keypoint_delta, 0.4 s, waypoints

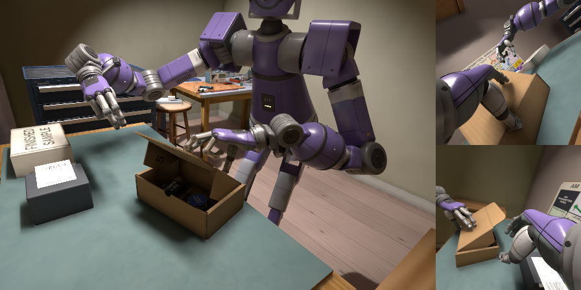R -241 226 619, 46 87 -17, 26 -31 -91, 47, tips 15 16 124, 24 77 125, 6 78 125, -10 41 65. L -18 314 581, -59 79 -17, 81 59 -2, 96, tips 15 9 123, 23 -104 125, 6 -106 125, -10 -40 66. Base. Camera 419, 2 41 91, 100 -5 0

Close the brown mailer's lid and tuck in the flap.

R538434476472503417428477424t500500500i500500500r500500500 L500499500499501501499501501t500503500i500498500m500500500r500500500 B500500500
